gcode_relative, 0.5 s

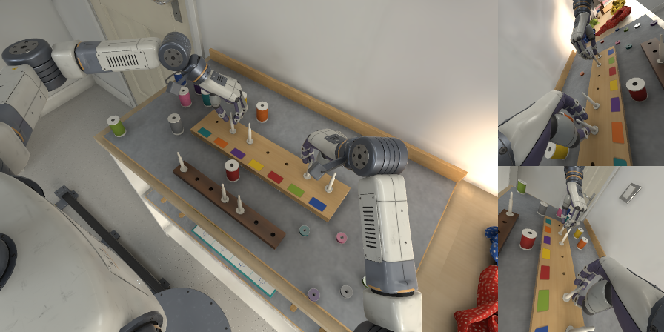R 572 -120 94, 2 14 -99, 50 86 13, 13, tips 15 33 124, 24 61 125, 6 61 126, -10 41 64, -22 41 57. L 567 141 92, 4 -9 -100, -50 86 -9, 12, tips 15 -33 124, 24 -60 125, 6 -60 125, -10 -42 62, -22 -40 56. Camera 167 -262 672, 43 37 -82, 63 -78 -2

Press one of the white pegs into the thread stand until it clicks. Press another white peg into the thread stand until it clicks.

T1 G91 G1 X-58.4 Y23.9 Z31.3 A-2.6 B0.1 C1.5 S13.4
T1 M100 (ring) 0.0 -0.8 2.0
T1 M100 (little) 0.8 -1.0 0.9
T2 G91 G1 X-54.3 Y5.5 Z39.1 A1.4 B0.6 C2.8 S12.4
T2 M100 (middle) 0.0 -0.9 0.0
T2 M100 (ring) 0.1 0.0 2.4
T2 M100 (little) -0.2 0.0 2.1
